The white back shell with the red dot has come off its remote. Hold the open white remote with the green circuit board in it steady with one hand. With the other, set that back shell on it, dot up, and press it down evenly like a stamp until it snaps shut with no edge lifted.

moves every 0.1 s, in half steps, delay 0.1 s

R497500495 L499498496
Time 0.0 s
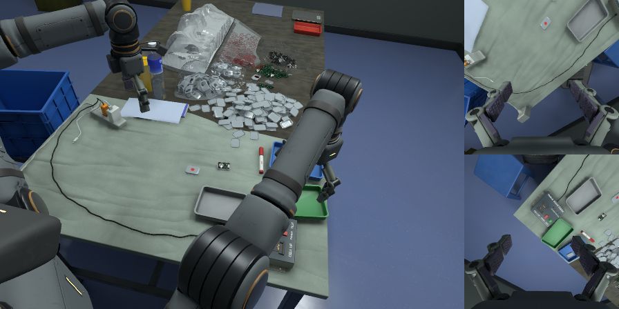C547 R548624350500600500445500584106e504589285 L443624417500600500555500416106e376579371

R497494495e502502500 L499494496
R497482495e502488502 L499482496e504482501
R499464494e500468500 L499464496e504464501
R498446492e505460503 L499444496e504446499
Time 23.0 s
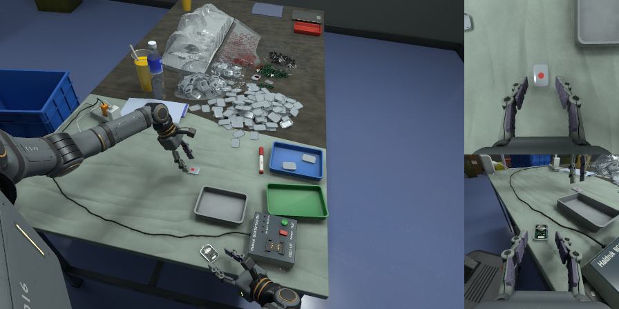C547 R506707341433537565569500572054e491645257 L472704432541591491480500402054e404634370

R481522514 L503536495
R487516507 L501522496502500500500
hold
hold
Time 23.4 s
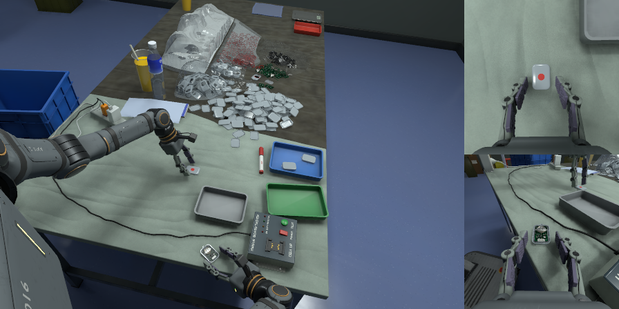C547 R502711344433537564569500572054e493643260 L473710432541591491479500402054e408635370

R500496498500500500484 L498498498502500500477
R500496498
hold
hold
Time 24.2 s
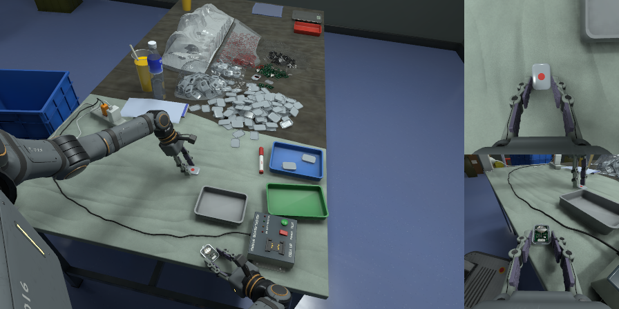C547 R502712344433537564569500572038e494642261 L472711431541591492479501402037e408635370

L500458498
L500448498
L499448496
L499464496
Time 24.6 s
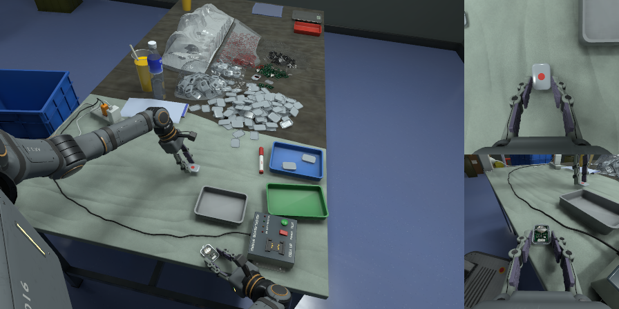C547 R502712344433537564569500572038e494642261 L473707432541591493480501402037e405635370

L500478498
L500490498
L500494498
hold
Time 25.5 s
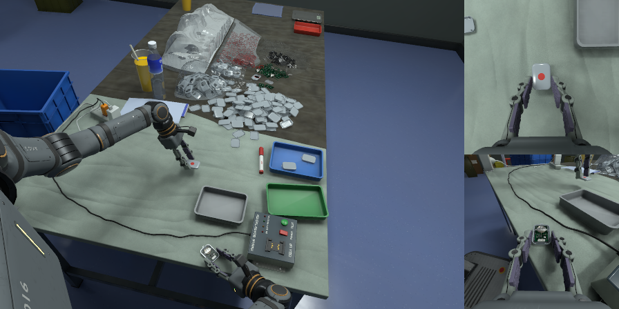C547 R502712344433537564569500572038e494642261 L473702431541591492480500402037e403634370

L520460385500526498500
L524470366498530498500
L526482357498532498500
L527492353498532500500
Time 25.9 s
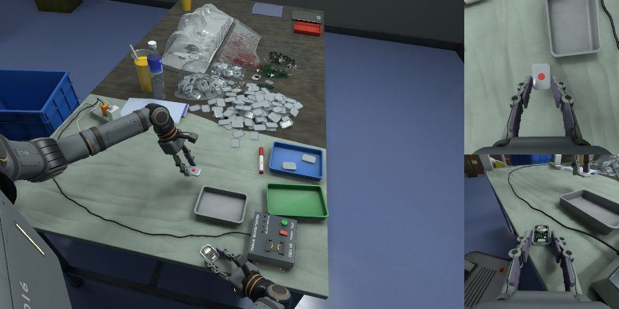C547 R502712344433537564569500572038e494642261 L475696417540591488469502405037e394636366

L527496353498532500500
L527498353498534500500
L527498353498534500500
L527498351498534498500
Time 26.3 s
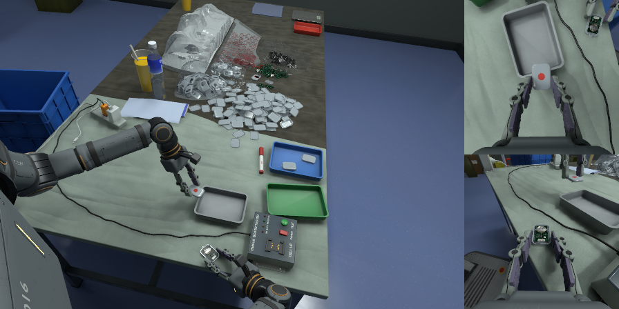C547 R502712344433537564569500572038e494642261 L480696394537591482453501412037e391641359

L527500353498532500500
L529514359498532500500
L531530368498528500500
L531546389498522500500
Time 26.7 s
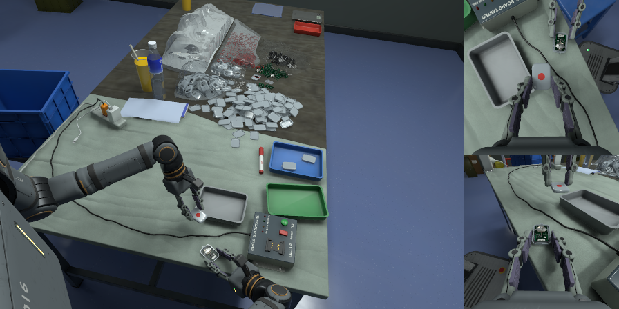C547 R502712344433537564569500572038e494642261 L484696372534591475438501421037e395649345

L530552414498514500500
L528548441500508500500
L524536460
L516522478
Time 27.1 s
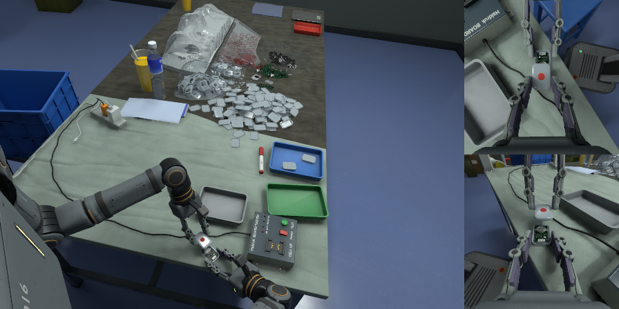C547 R502712344433537564569500572038e494642261 L489704357530591471431500428037e403654330

L508510488
hold
L502500498
hold
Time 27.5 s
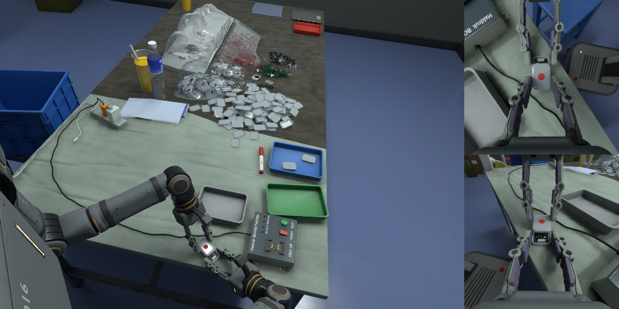C547 R502712344433537564569500572038e494642261 L491707354530591471430500428037e405655327

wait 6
L498498500
hold
hold
hold
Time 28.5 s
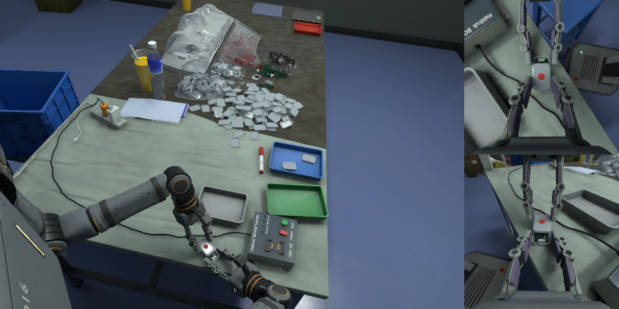C547 R502712344433537564569500572038e494642261 L491707355531591471430500428037e405655327

L505502493
L510504488
L515504482
L515502482
L513502485
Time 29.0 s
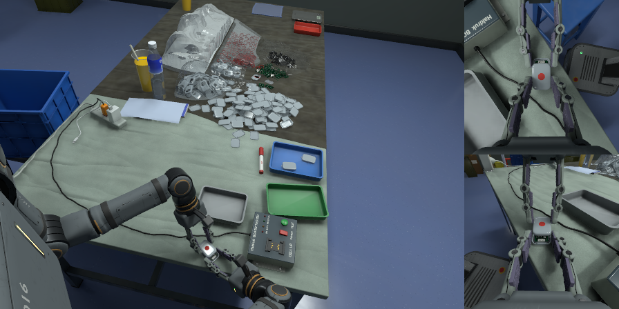C547 R502712344433537564569500572038e494642261 L492708353531591471430500428037e407655326

hold
L505504493
L501506496
L500508498
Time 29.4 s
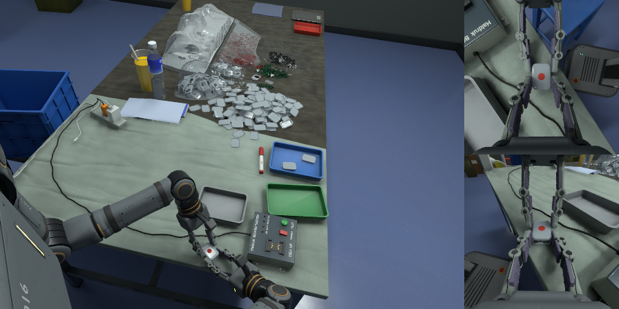C547 R502712344433537564569500572038e494642261 L494708352530591471430500428037e408655324

L500508498
hold
hold
hold
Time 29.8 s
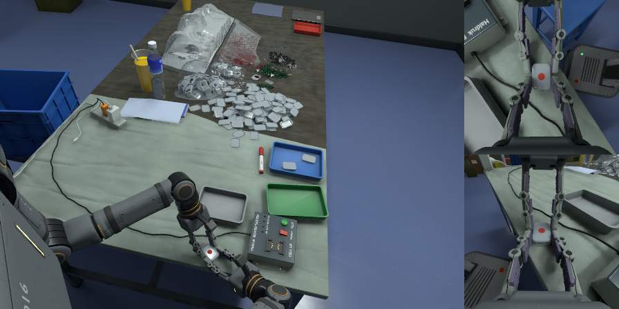C547 R502712344433537564569500572038e494642261 L494710352531591471430500428037e409655324

hold
hold
R498498498500500500496 L498500498500500500510
hold
hold
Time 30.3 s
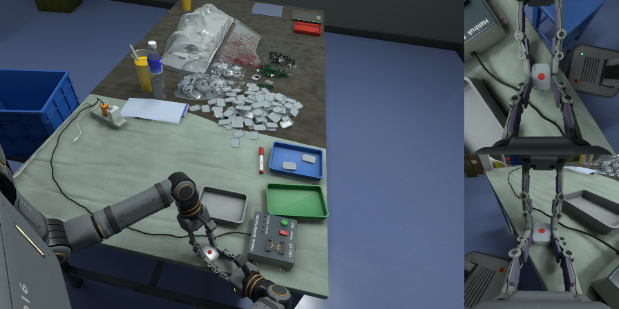C547 R502712344433537564569500572038e494642261 L494710352530591471430500428037e409655324

R498498498500500498506
L500500500
hold
R499498496500500500500 L500496500
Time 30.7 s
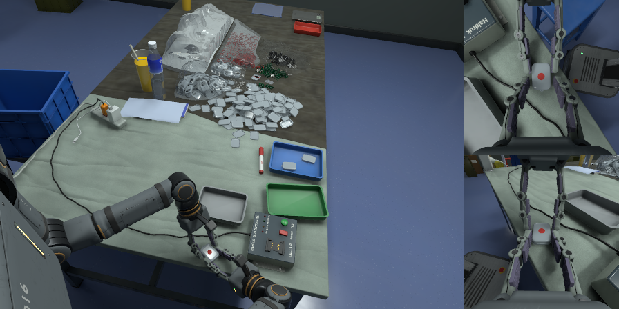C547 R502712344433537564569500572038e493643261 L494710352530591471430500428047e409655324

L498484500
R500498498500500500510 L496472501500500500460
L496472499500500500460
L498480498500500500460
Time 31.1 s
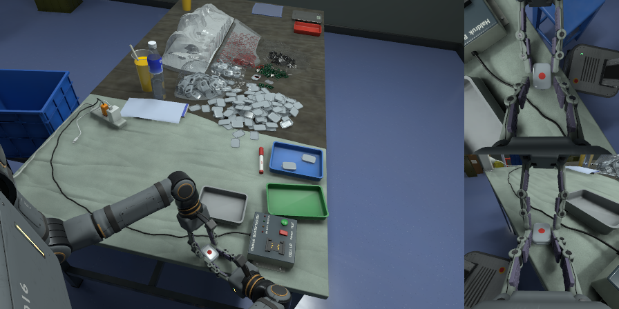C547 R502712344433537564569500572038e493643261 L494708352530591471430500428047e408655324

hold
L500496498500500500460
R498496498500500500490 L500498500500500500469
hold
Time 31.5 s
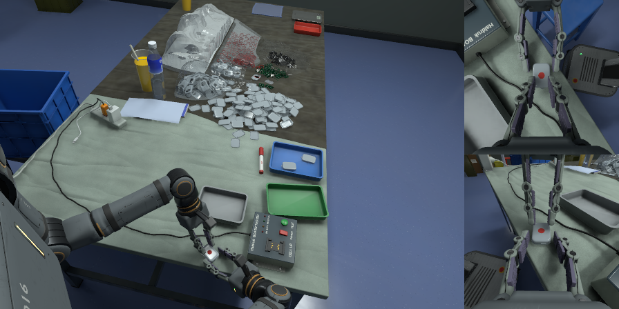C547 R502712344433537564569500572048e494643261 L494706352530591471430500428017e408655324

hold
hold
hold
R499498496 L501498496
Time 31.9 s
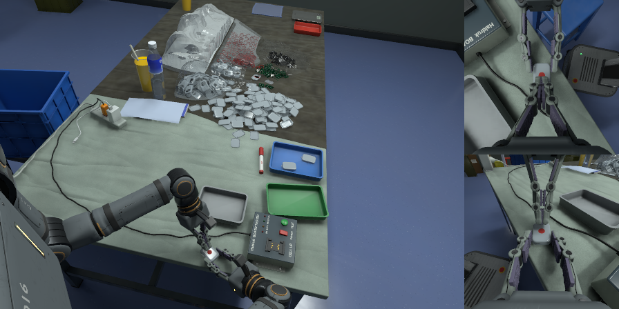C547 R502712344433537564569500572038e493643261 L494706352530591471430500428000e408655324

L508500488
L518504480
L522506477500498500500
L522508477
L515510482
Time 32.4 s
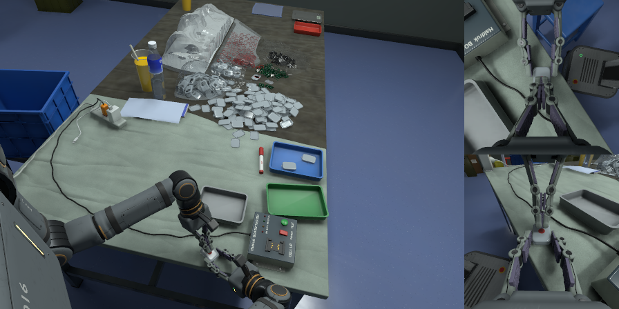C547 R502712344433537564569500572038e493643261 L496707350530591471430500428000e410655322

L508510490
L503512495
L500514498
L500518498
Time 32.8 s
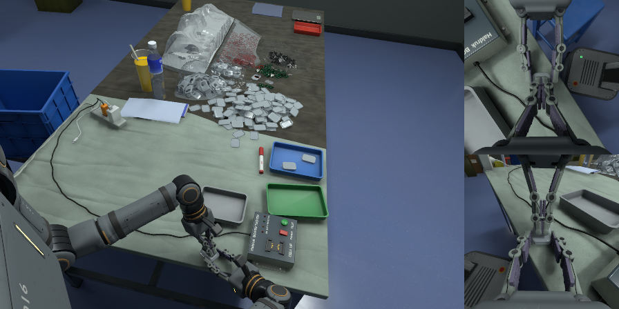C547 R502712344433538564569500572038e493643261 L498708348530591471431500428000e412655320

L500522498
L500526498
L500530500
L500530498
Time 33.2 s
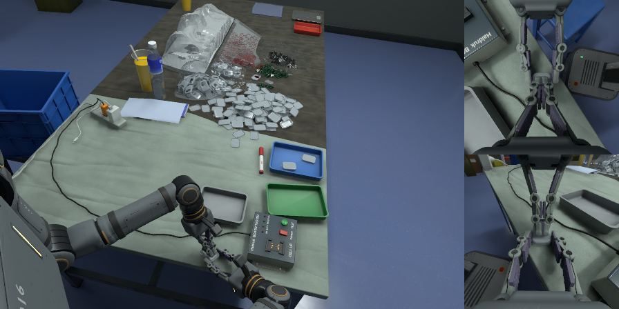C547 R502712344434538565570499572038e494642261 L498709348531590471431500428000e412655320

L500528498
L500516498
L500504500
L495494503
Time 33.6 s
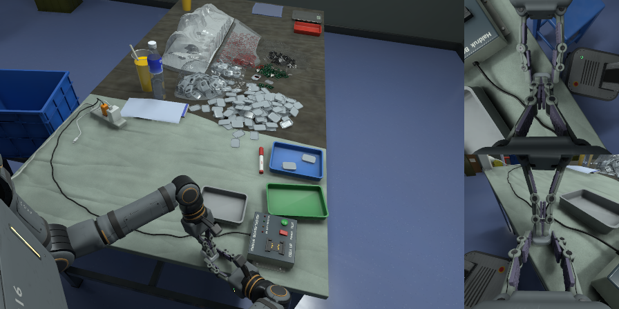C547 R502712344434538565570499572038e494642261 L498709348531590471431500428000e412655321

L490486508
L481482514
L478482519
L479488515
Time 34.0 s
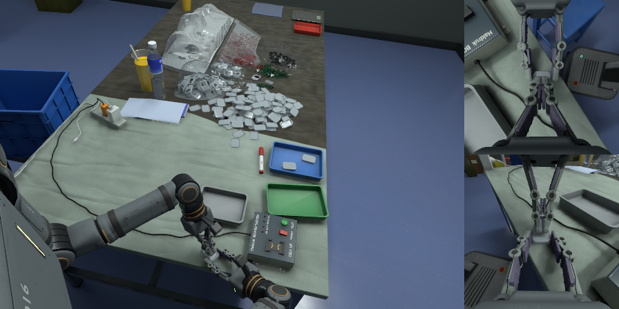C547 R502712344433537564569500572038e493643261 L497708349530591471431500428000e411655321

L486496509
L493498504
hold
hold
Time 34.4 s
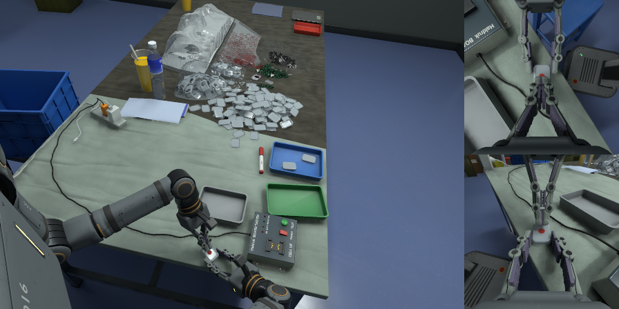C547 R502712344433537564569500572038e493643261 L494706351531591471431500428000e409655324

hold
R498498498500500500516 L500498498500500500540
L500498498500500500540
L500498498500500500540
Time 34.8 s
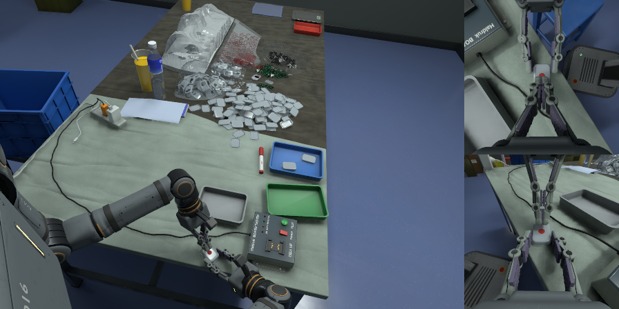C547 R502712344433537564569500572042e493643261 L494706352531591471431500428000e408655324

R500496498 L500498498500500500540
L498498498500500500540
L498498498500500500534
hold
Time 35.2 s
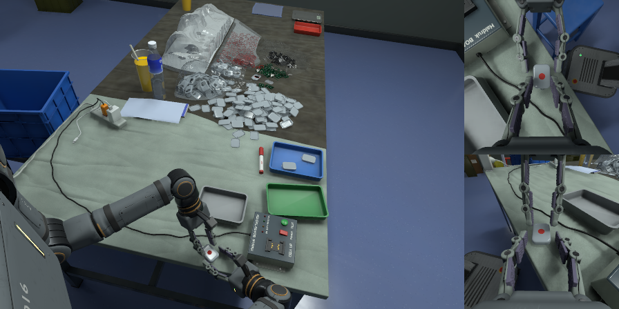C547 R502712344433537564569500572054e493643261 L494706352530591471431500428041e408655324

hold
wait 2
R506490490
R520476477
R537458461 L500504498
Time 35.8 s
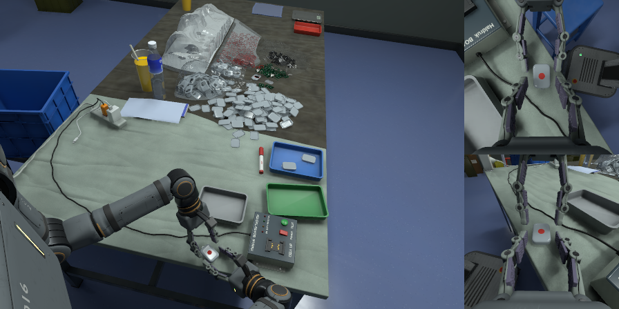C547 R502711344433537564569500572054e493643260 L494706352530591470431500428054e408655324

R547444451 L500512498502498500500
R550438448 L500518498
R543442454 L500522498
R531456465 L500518498
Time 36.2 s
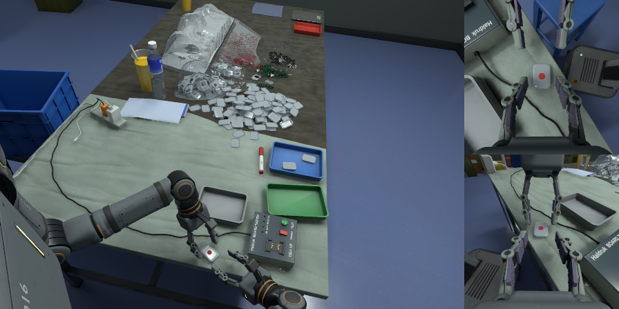C547 R510703337434538564570500572054e490647254 L494708352531591471431500427054e408655324

hold
hold
hold
R500496498 L498500498500500500480
